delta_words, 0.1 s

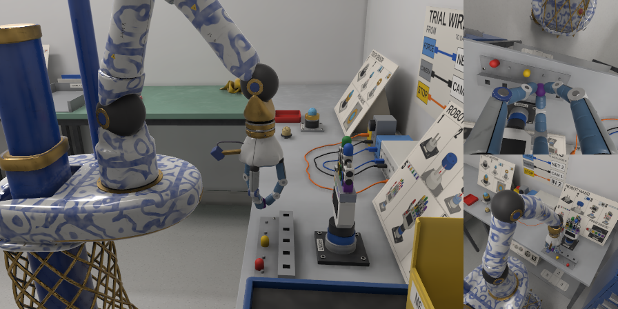R 50 416 783, 1 100 -1, 40 0 92, 12, tips 0 -15 146, 12 7 146, -11 6 146. Base. Camera 1311, -1 37 93, 100 4 0

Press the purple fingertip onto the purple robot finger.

R right 6 up 51 near 4 ccw 4 close 12t500516492i480488487m518490488 B500500500
